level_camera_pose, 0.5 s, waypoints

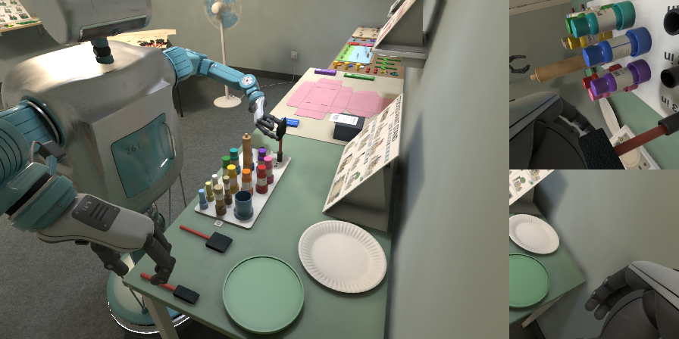R -163 346 229, 0 100 0, 100 0 -7, 36, tips 15 21 124, 22 72 125, 4 72 125. L 83 517 903, 80 48 -36, 41 -1 91, 49, tips 15 -2 124, 15 -88 125, 6 -45 63. Base. Camera 1419, -1 61 79, 100 1 0
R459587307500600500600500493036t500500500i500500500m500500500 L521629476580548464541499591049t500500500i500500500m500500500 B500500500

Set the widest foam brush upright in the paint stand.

Rm500499500 L521630476580548464541499591053t500503500i500497500
